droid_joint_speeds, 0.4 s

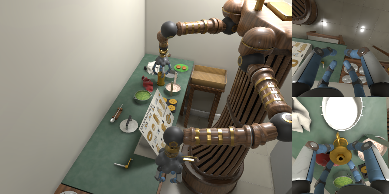R joints -22 95 131 113 -76 -51 168, 532 -410 126, 0 0 -100, -14 99 0, 70, tips 0 -42 178, 43 0 178, 0 48 179, -47 1 178. L joints 95 89 -98 97 87 -82 -48, 498 720 304, 0 0 -100, -64 77 0, 40, tips 0 30 179, 29 0 179, 0 -30 179, -29 0 179. Torso joints 508. Base. Camera 575 1267 1246, 5 -76 -65, -100 -7 1

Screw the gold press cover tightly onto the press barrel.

[-0.03, 0.01, -0.01, 0.01, -0.01, 0.00, -0.03, 0.59, 0.000, -0.016, 0.002, 0.019, 0.000, 0.000, 0.001, 0.016, -0.001, -0.015, 0.000, -0.001, 0.00, 0.00, 0.00, 0.00, 0.00, 0.00, -0.01, 0.80, 0.000, 0.000, 0.000, 0.000, 0.000, 0.000, 0.000, 0.000, 0.000, 0.000, 0.000, 0.000, 0.000, 0.000, 0.000, 0.000]
